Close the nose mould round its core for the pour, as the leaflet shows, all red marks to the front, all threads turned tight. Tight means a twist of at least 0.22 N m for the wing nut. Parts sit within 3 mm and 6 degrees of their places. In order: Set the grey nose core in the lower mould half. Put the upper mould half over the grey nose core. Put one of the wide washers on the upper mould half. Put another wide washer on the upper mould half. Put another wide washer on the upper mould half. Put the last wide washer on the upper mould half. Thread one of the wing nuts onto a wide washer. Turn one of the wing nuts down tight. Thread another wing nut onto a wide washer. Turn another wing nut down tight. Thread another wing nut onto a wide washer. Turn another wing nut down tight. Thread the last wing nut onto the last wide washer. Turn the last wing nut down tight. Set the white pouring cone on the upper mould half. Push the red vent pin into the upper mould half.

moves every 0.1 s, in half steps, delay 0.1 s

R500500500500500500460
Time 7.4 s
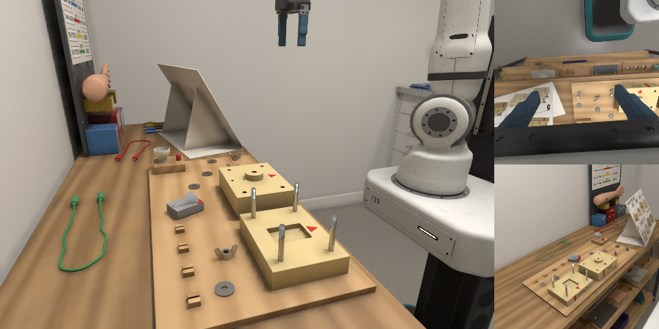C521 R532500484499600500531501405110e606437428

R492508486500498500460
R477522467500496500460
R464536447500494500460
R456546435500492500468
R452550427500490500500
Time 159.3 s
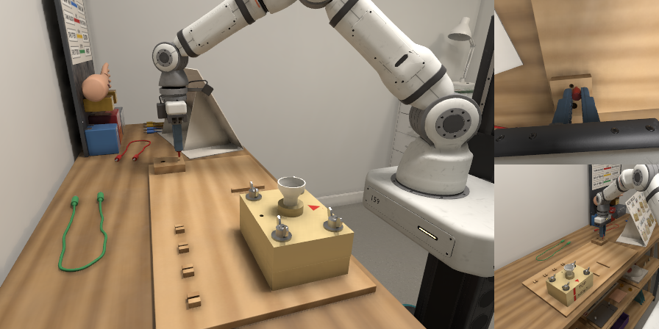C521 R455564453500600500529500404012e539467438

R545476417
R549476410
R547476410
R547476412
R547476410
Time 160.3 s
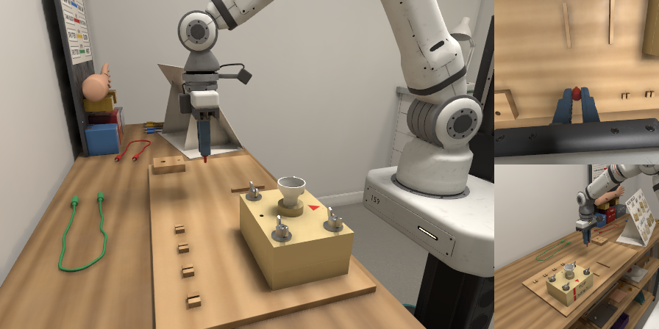C521 R480552407499600500529500404012e562450418

R547476410
R547474410500500500500
R547476412
R547476412
R547476412
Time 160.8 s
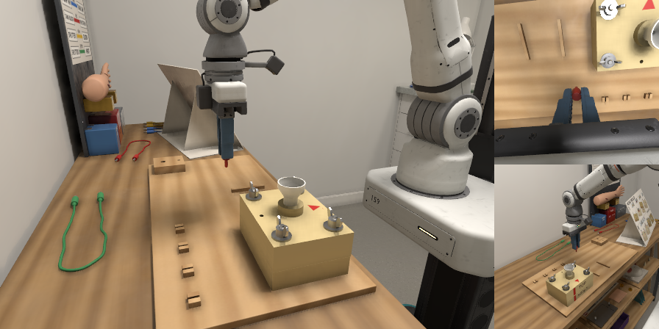C521 R493545383499600500529500404012e572446411

R545476413
R543480417
R536492433
R527508453
R513532476
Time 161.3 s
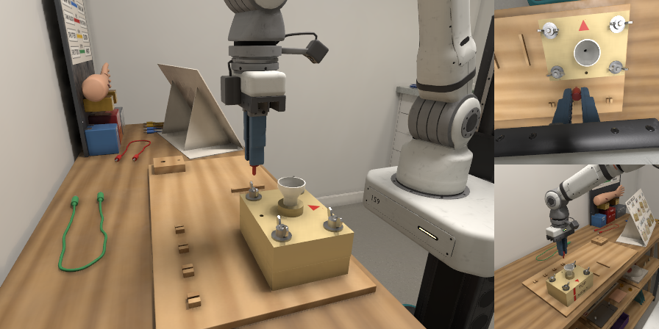C521 R504540361499600500529500404012e578444405

R504552490
R500558498
R502552500
R502530502
R500510500
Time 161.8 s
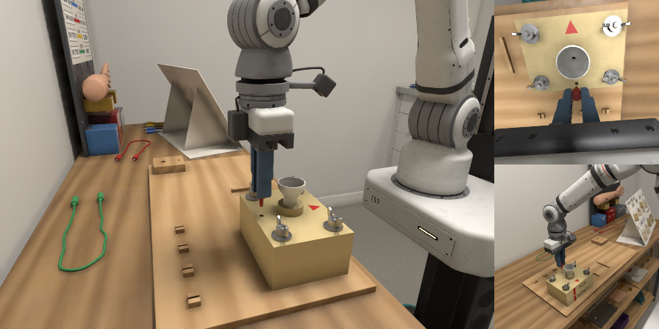C521 R506552358500600500529500404012e574447401

hold
hold
R500502500
R500506500
R500508500
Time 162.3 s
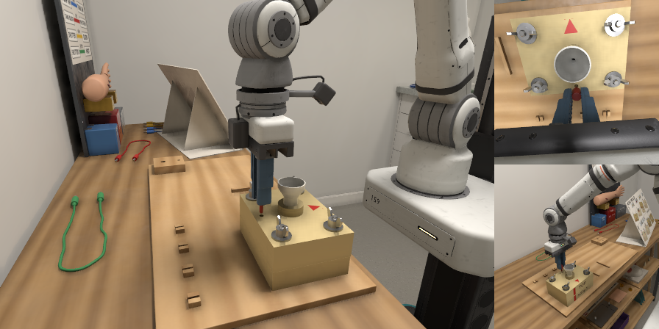C521 R506554358500600500529500404012e573447401

R500506500
R500504502
R500506502
R500508500
R500508500
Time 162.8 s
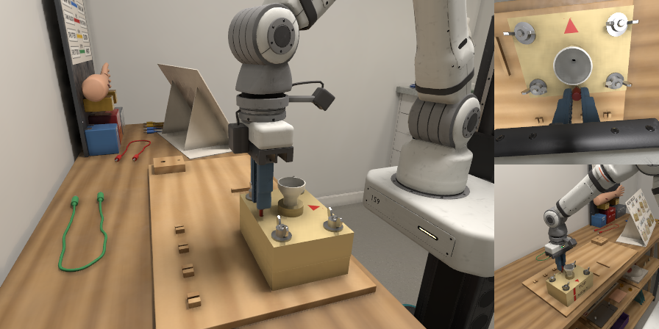C521 R506556358500600499529500404012e572448400

R500508500
R500510500
R500510500
R500510500
R500508500500500500516
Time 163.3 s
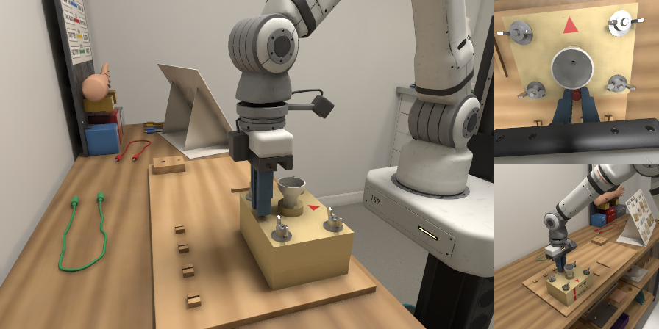C521 R506558358500600500529500404012e571448400

hold
hold
R500502500
hold
hold
hold
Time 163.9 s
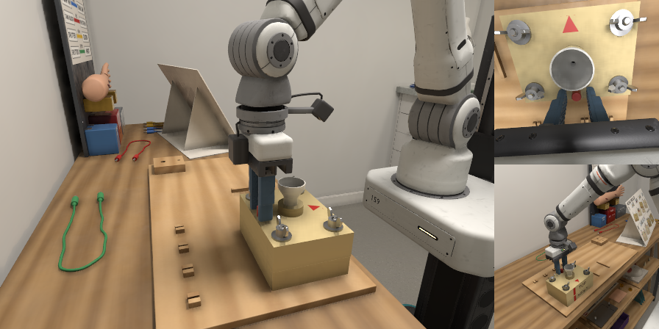C521 R506560358500600500529500404028e571449399

hold
R500474500
R500444500
R502418500
R504406502500500500532
R510402508
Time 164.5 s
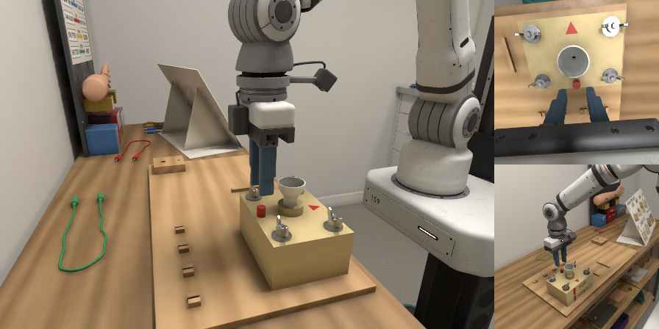C521 R506547358500600499529500404028e575446402

R518402513
R527406517
R533414519
R529430517
R520450513
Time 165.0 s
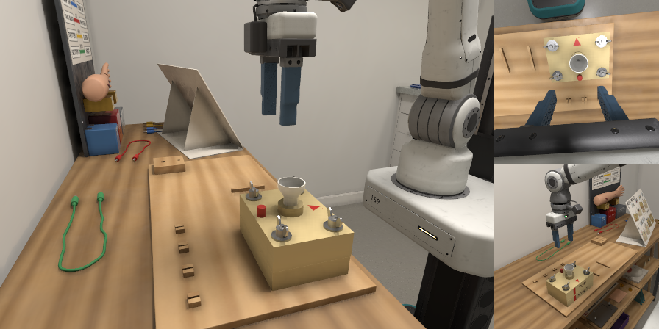C521 R513522362499600499529500404060e587441410

R508474508
R502492502
hold
hold
hold
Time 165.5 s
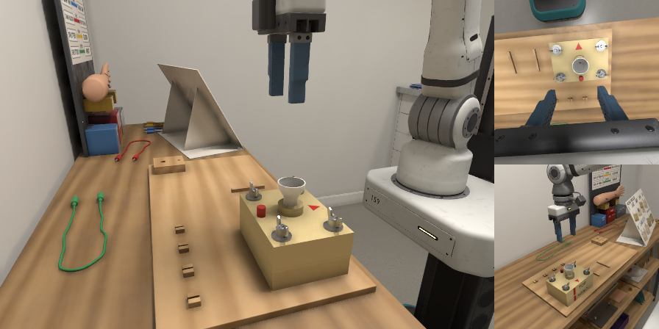C521 R514517363500600500529500404060e591440412

hold
hold
hold
hold
hold
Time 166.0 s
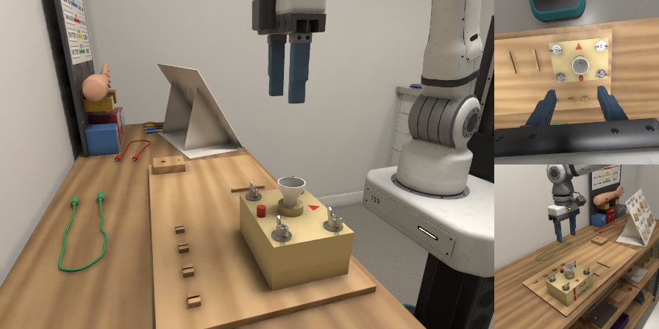C521 R514517363500600500529500404060e591440412

done
